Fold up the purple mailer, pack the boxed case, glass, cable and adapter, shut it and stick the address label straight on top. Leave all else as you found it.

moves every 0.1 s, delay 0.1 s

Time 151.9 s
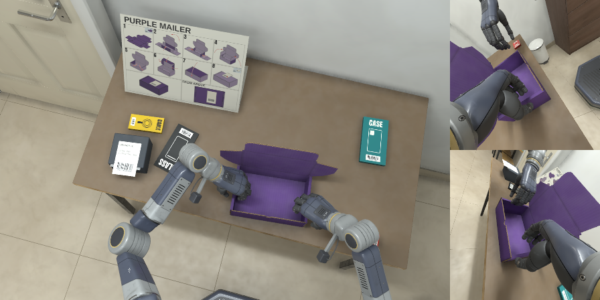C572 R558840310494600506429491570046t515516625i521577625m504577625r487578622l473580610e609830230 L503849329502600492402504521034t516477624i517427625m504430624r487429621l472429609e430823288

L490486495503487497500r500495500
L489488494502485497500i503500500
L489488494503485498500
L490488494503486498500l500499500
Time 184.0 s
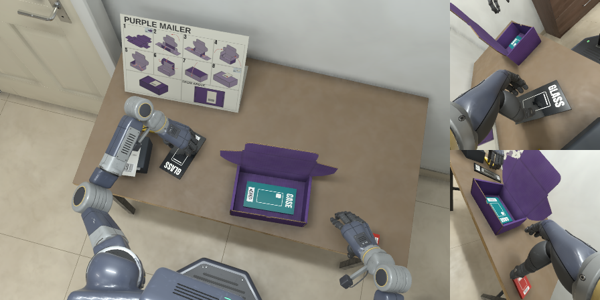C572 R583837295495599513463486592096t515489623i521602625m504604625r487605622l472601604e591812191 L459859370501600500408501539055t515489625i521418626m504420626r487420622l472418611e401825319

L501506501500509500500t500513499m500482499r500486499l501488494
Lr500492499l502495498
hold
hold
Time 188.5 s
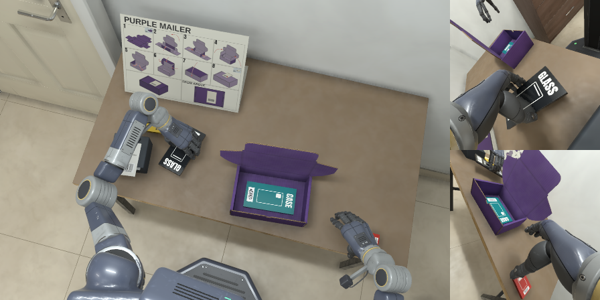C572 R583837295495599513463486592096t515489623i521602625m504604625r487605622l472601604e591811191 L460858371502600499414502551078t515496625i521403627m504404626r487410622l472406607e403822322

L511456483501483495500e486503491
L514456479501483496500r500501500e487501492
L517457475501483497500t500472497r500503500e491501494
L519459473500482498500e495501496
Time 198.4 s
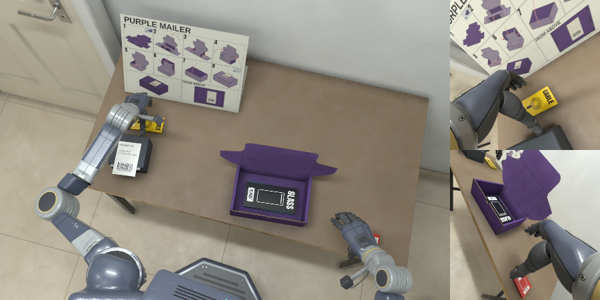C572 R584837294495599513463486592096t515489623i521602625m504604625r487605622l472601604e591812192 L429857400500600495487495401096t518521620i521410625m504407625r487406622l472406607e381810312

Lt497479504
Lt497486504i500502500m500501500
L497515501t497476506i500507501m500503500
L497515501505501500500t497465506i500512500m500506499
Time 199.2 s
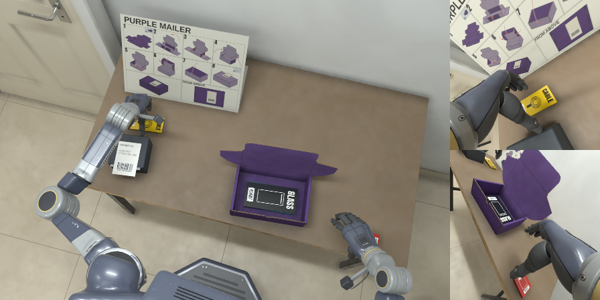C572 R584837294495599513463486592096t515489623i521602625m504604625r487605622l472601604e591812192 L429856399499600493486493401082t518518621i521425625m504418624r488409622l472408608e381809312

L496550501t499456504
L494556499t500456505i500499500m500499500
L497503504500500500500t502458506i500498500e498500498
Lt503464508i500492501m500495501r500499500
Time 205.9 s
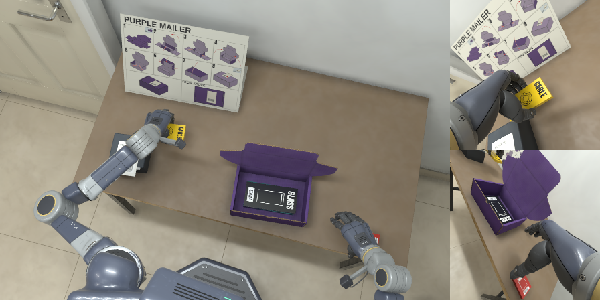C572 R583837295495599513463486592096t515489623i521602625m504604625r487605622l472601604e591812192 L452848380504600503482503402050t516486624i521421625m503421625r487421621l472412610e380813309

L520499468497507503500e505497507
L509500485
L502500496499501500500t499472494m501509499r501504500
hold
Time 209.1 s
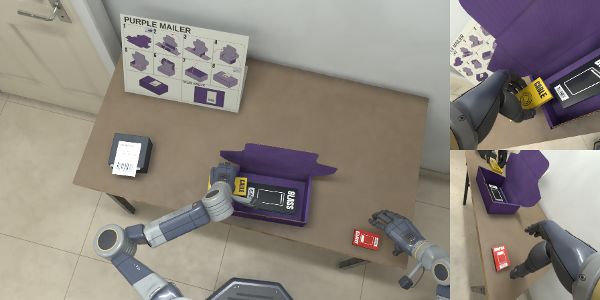C572 R614837296492599512445486583096t515489623i521602625m504604625r487605622l472601604e642812196 L503846336501600499488499401050t516486625i521422625m504421625r488422622l472412610e425811287

L544492492501502499500e537496526
L544493491500502500500e541494525
L543496491e540496521
L536508494499501500500e535499514
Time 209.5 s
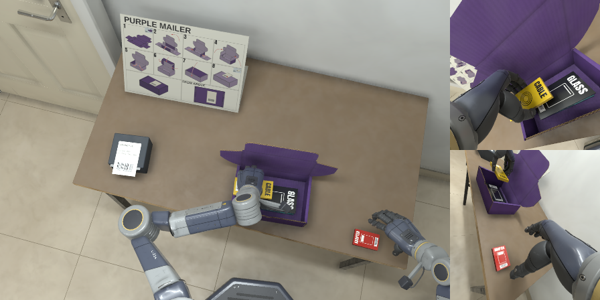C572 R614837296492599512445486583096t515489623i521602625m504604625r487605622l472601604e642812196 L523843333501600499485499401050t516486625i521422625m504421625r488422622l472412610e441809299

L527522498499501501500
L514536499499501501500
L503544499
L499538499
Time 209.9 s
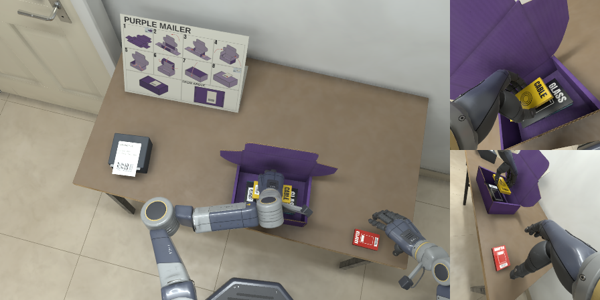C572 R614837296492599512445486583096t515489623i521602625m504604625r487605622l472601604e642812196 L535853332499600497484497401050t516486625i521422625m504421625r488422622l472412610e453812303

L498525499e498510495
L498512499
hold
hold
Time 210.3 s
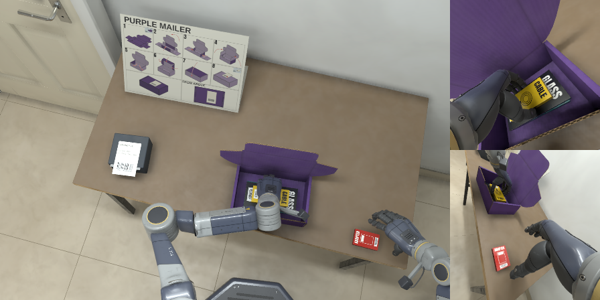C572 R614837295492599512445486583096t515489623i521602625m504604625r487605622l472601604e642812196 L535865332500600497483497401050t516486625i521422625m504421625r488422622l472412610e452817300

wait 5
Lt500485498i499509499m500505499r500502500
Lt499500500i500501500m500501500r500501500l500499500
Lt500501500i500499500m500498500r500498500
Lt500502500i500497500m500497500r500497500l500497499
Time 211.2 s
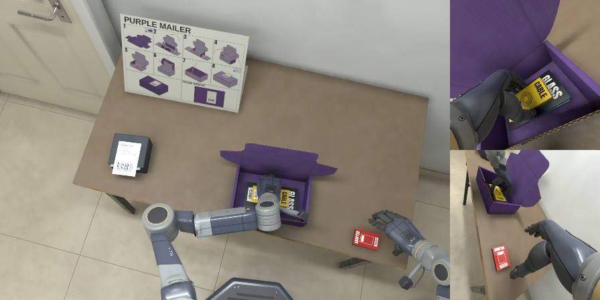C572 R614837296492599512445486583096t515489623i521602625m504604625r487605622l472601604e642812196 L535865332500600497483497401053t516489625i521421625m504421625r488422622l472412609e452817300

Lt500502500i500496500m500496500r500495500l500496499
Lt500507500i500492500m500493500r500492500l500493497
Li500493500m500493500r500492500l500494497
Lt499504500l500496498
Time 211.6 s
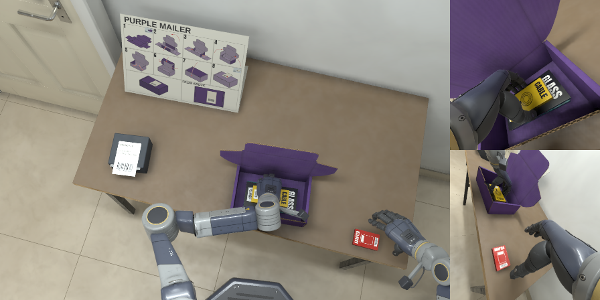C572 R614837295492599512445486583096t515489623i521602625m504604625r487605622l472601604e642812196 L535865332500600497483497401063t516493625i521414625m504415625r488415622l473408608e452817300

Ll500498499
Ll499500500
Ll499501501
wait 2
R495497514494503500500t500508501i500497500m500496500r500492500l500495502 L499485499
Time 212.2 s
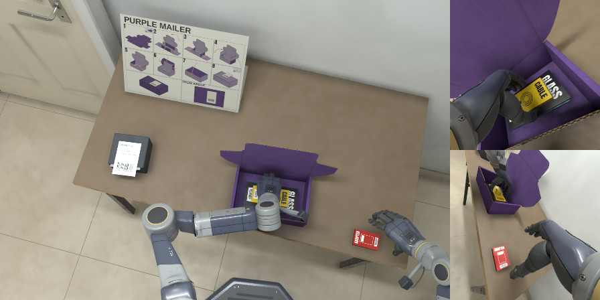C572 R614837296492599512445486583096t515489623i521602625m504604625r487605622l472601604e642812196 L535865332500600497483497401069t515495625i521412625m504412625r488411622l472409609e452817300

R492495527487507500500i500497500r500490500 L499470498
R491499524487509498500t500507501i500498500m500495500r500496500 L499466498e501484507
R491504513489511497500t500504500i500502499m500495500r500497500l499501500 L495469497e498484506
R492508502491513496500t500502500i500504498m500495500 L478477493501504499500e477491495
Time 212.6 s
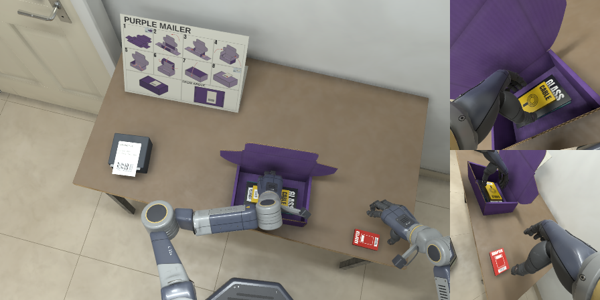C572 R612836303494600498453499588086t515497625i521596627m504600625r487597622l473593608e649803210 L535855332500600497483497401069t515495625i521412625m504412625r488411622l472409609e452813302

R494511495493514495500t500499500i500506498m499500500r500498500l499503499 L461486490502509499500e454499482
R495513492495514494500t500507501i500504499m500499500 L453492489502510499500e446502473
R496515490497515494500t500501500i500506498m500499500 L452493489502510498500e446501466
R499519491501515495500i500503499m500498500 L453493490502510498500e447500459
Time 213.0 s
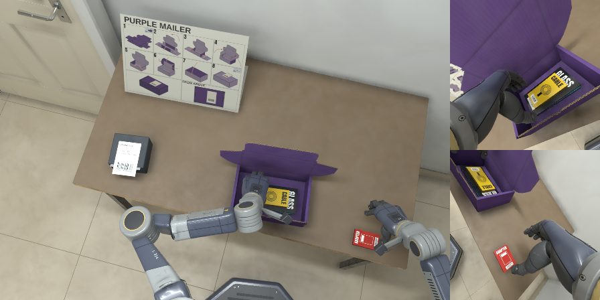C572 R609841302499599486473513595083t515499625i521596627m504597625r487596622l472596607e651796215 L521847328501600500473500404069t515495625i521412625m504412625r488411622l472409609e436811295

R501524491504515496500t500497499e496509487 L454493490502510499500e451498454
R502532491508513499500e491522476 L454492490502510499500e456497448
R503537491510509501500t500499500 L453492490502510499500e459495442
R502524494507504501500 L453493489502510499500
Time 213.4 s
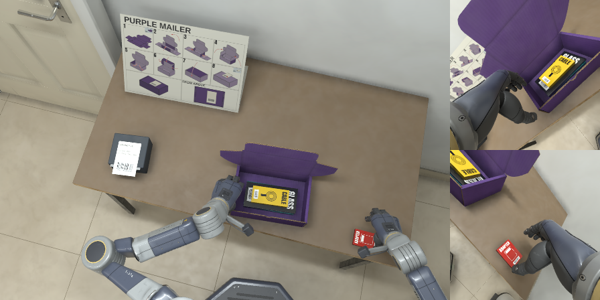C572 R610853299501600492495508600081t515499624i521595627m504595625r487596622l472596606e649801208 L500844324503600504459505409069t515495625i521412625m504412625r488411622l472409609e414811274

R500507498t500505501i500506499m500499500 L453493490502510499500
R500500500500500500500t500516501i500501500m500496500 L453493491502510499500
Rt501525500i500495501m500493500 L453493491502510499500
Rt500495499i500501499m500501500 L453492490502511499500
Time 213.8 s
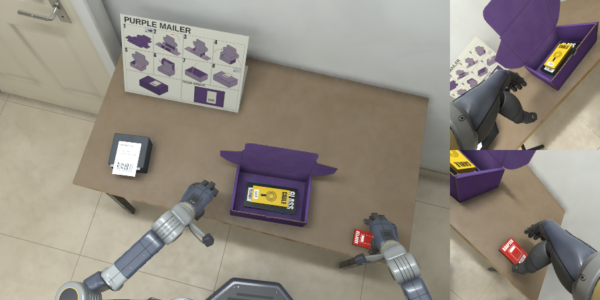C572 R610859298500600498499502600077t515504625i521599626m504594625r487596622l472596606e646807202 L480841319506600507445509417069t515495625i521412625m504412625r488411622l472409609e402808246

Ri500502498 L453492490502511499500
Ri501503498 L454492490502511499500
Ri500498499 L457493491502510499500e504504473
L474496494502506499500e503501486
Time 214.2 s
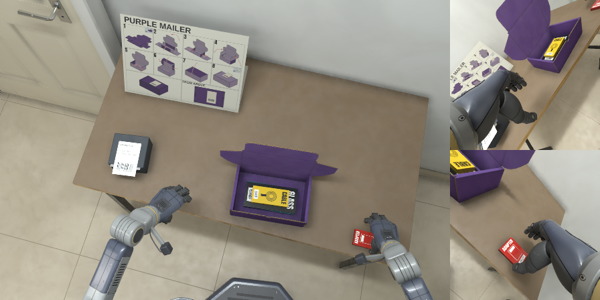C572 R610859298500600498499502600080t515501625i521597625m504594626r487596622l472596606e646807202 L459838315509599509433513427069t515495625i521412625m504412625r488411622l472409609e402809226

Ri500498500
R500500499 L500500499
hold
R500503499
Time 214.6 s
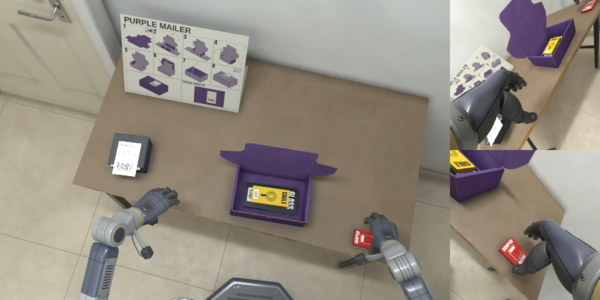C572 R610859298500600498499502600080t515500624i521595625m504595625r487596622l472596606e646807202 L452837314510599510429515431069t515495625i521412625m504412625r488411622l472409609e403810222

R500517499
R500530499
R500528499
R500519499
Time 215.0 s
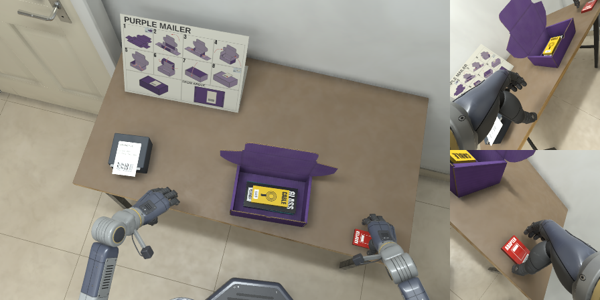C572 R610867298500600498499502600080t515499624i521595625m504595625r487596622l472596606e644811202 L452837314510599510429514431069t515495625i521412625m504412625r488411622l472409609e403810222

R500510499
hold
hold
hold
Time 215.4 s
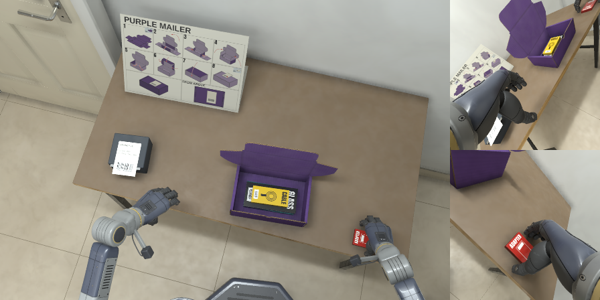C572 R610872298500600498499502600080t515499624i521595625m504594625r487596622l472596606e643815201 L452837313510599510429514431069t515495625i521412625m504412625r488411622l472409609e403810222

Rt500505500i500496500m500496500r500497500l500496501
Rt500506500i500495500m500495500r500496500l500496502
Rt500506500i500495500l500498501
Rt500505500i500495500m500495500r500496500l500493502
Rt500505500i500495500m500495500r500496500l501492501
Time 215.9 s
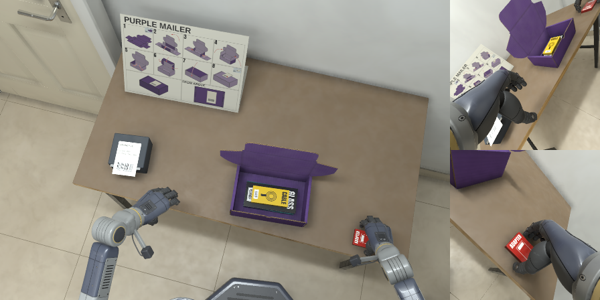C572 R610872298500600498499502600070t515505624i521589625m504591625r487592622l472593608e643815201 L452837314510599510429514431069t515495625i521412625m504412625r488411622l472409609e403810222

Rt500505500i500495500m500495500r500496500l500494501
Rt500505500i500495500m500495500r500496500l500496500
Rt500505500i500495500m500495500r500496500l500495500
Ri500495500m500495500r500495500
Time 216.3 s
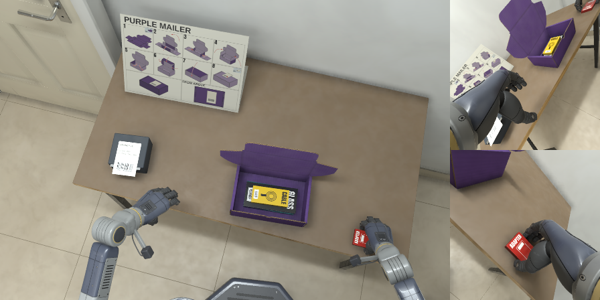C572 R610872298500600498499502600059t515511624i521583625m504586625r488587622l472584609e643815201 L452837314510599510429514431069t515495625i521412625m504412625r488411622l472409609e403810222

Rt500504500i500495500m500495500r500495500l500496500
Rt500499500i501500500m500495500r500495500l500496500
Rm500495500r500495500l500495500
Rm500495500r500495500l500496500
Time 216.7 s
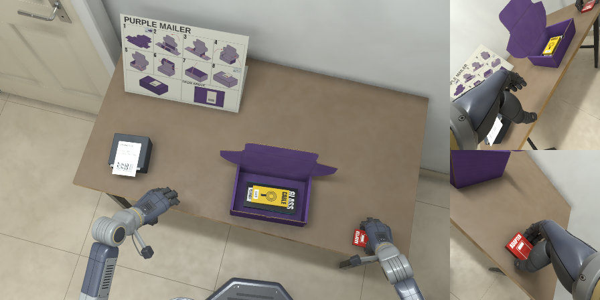C572 R610872298500600498499502600054t515512624i521581625m504580625r488581622l473578609e643815201 L452837314510599510429514431069t515495625i521412625m504412625r488411622l472409609e403810222

Rm500495500r500495500l500495500
Ri499500500m500495500r500495500l500495500
Rm500495500r500494500l500495500
Rt500508500i500497500m500499500r500498500l500503500
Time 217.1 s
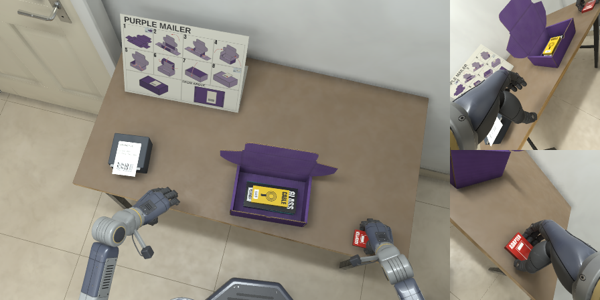C572 R610872298500600498499502600053t515511624i521581625m504575625r488575622l472572609e643815201 L452837314510599510429514431069t515495625i521412625m504412625r488411622l472409609e403810222

Rt501519498i500491499m500498499
Rt501530494i500486498m500496498
Rt501529494i499485498m500492498
Rt502529493i499483497m500488497r500497500l500498500
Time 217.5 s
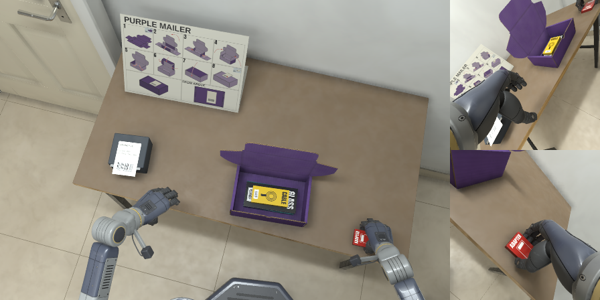C572 R610872298500600498499502600047t515516624i521580625m504577625r488574622l472575609e643815201 L452837314510599510429514431069t515495625i521412625m504412625r488411622l472409609e403810222

Rt502527494i500482497r500495499
Rr500494499
Rt502528493
hold
R500498499
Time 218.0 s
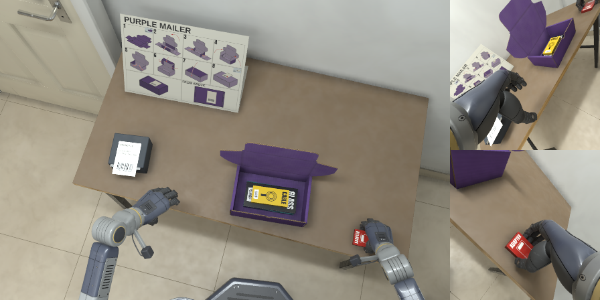C572 R610872298500600498499502600047t516516624i521579625m503575625r487572622l472573609e643815201 L452837314510599510429514431069t515495625i521412625m504412625r488411622l472409609e403810222

R500488499
R499476500
R492466506496497499500
R482462514493493499500e521472545
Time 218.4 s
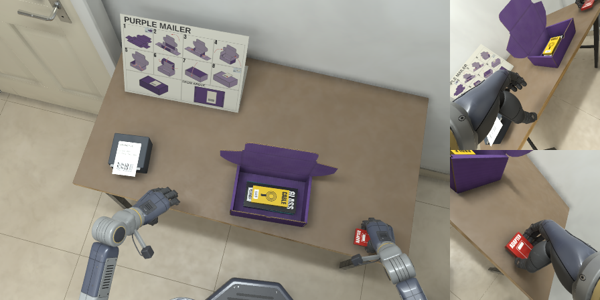C572 R610867298500600498499502600046t516515624i521579625m503575625r487572622l472573609e644812202 L452837314510599510429514431069t515495625i521412625m504412625r488411622l472409609e403810222

R471468521495493500500e516477555
R463477525498496500500
R459482524500498500500
R458482522502499501500
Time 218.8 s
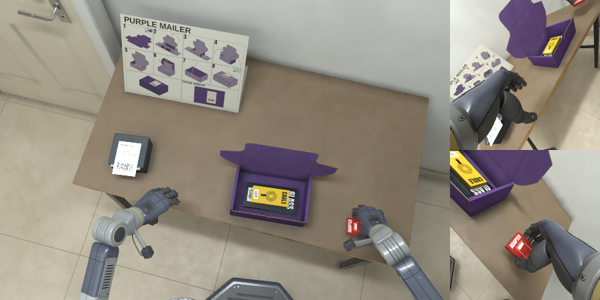C572 R598853307502600491490510599046t516515624i521579625m503575625r487572622l472573609e650803224 L452837314510599510429514431069t515495625i521412625m504412625r488411622l472409609e403810222

R458482520503500501500e492495553
R457483519503500500500e488491555
R456489518503501499500t500529493e481495556
R457496516502502499500e476499552
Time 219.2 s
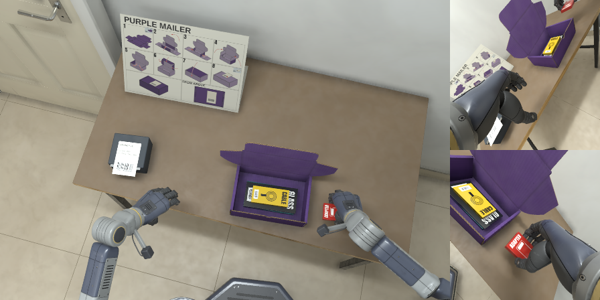C572 R579845316501600494490506599046t516515624i521579625m503575625r487572622l472573609e647801249 L452837313510599510429514431069t515495625i521412625m504412625r488411622l472409609e403810222

R474499509501502500500e483499531
R492500502
hold
R502499498
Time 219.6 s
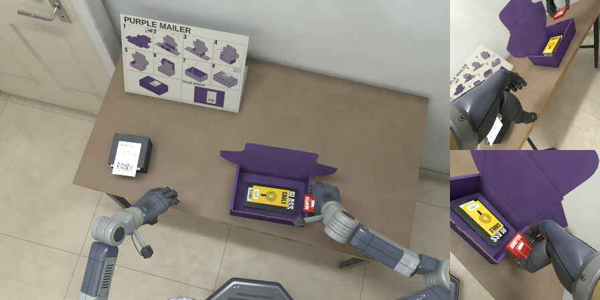C572 R567844321502600495492505600046t515515624i521579625m503575625r487572622l472573609e640801263 L452837314510599510429514431069t515495625i521412625m504412625r488411622l472409609e403810222

B499501499
B492505495
B479512488
B468518482
